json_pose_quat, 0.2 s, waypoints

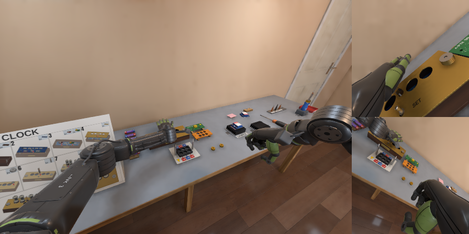R 479 -198 978, -1 -1 -100, 86 51 -1, 17, tips 17 24 106, 17 70 108, 6 44 74, -10 41 66, -22 39 60. L 725 209 810, 37 17 -91, -83 -39 -40, 30, tips 56 -104 74, 27 -143 97, 4 -154 102, -17 -145 97, -40 -123 85. Base. Camera 108 17 1328, 84 18 -52, 21 -98 0
{"right": {"position": [0.479, -0.198, 0.978], "rotation": [0.001, -0.496, -0.868, 0.006], "gripper": 0.017, "thumb": [0.017, 0.024, 0.106], "index": [0.017, 0.070, 0.108], "middle": [0.006, 0.044, 0.074], "ring": [-0.010, 0.041, 0.066], "little": [-0.022, 0.039, 0.060]}, "left": {"position": [0.725, 0.209, 0.810], "rotation": [0.174, -0.826, 0.524, -0.111], "gripper": 0.030, "thumb": [0.056, -0.104, 0.074], "index": [0.027, -0.143, 0.097], "middle": [0.004, -0.154, 0.102], "ring": [-0.017, -0.145, 0.097], "little": [-0.040, -0.123, 0.085]}, "base": [0.000, 0.000, 0.000]}

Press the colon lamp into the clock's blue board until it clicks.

{"right": {"position": [0.480, -0.198, 0.977], "rotation": [0.002, -0.496, -0.868, 0.007], "gripper": 0.018, "thumb": [0.017, 0.024, 0.107], "middle": [0.006, 0.044, 0.073], "little": [-0.021, 0.039, 0.060]}, "left": {"position": [0.724, 0.208, 0.796], "rotation": [0.175, -0.826, 0.524, -0.109], "gripper": 0.029, "middle": [0.004, -0.153, 0.102], "ring": [-0.017, -0.145, 0.098]}}
